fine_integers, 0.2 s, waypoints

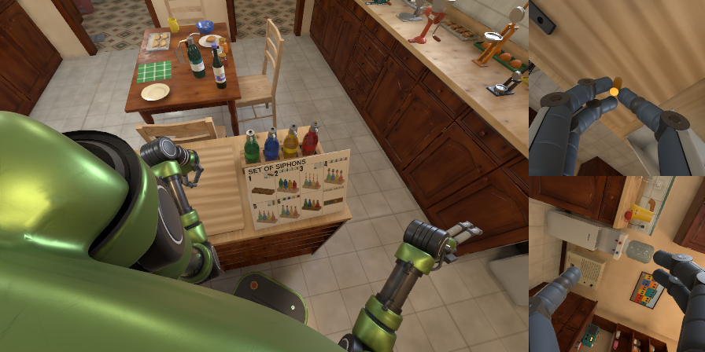R 513 -438 249, 64 -73 -24, 42 7 91, 80, tips 0 -49 145, 12 47 146, -12 48 146. L 335 464 189, -11 3 -99, 98 -18 -12, 2, tips 0 9 145, 12 -13 147, -12 -6 146. Base. Camera 94 31 885, 47 24 -85, 45 -89 0
51286,-43776,24885,15551,9415,2474,8000,0,-4941,14534,1152,4744,14613,-1152,4796,14645,33510,46425,18911,-23474,-19447,1081,163,0,930,14525,1152,-1317,14712,-1151,-571,14570,0,0,0

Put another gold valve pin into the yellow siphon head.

51292,-43774,24877,15563,9418,2485,8045,0,-4998,14529,1152,4779,14613,-1152,4874,14635,39355,42518,21252,-23813,-19130,1113,0,0,582,14387,1151,-784,14544,-1151,-584,14557,0,-7,2
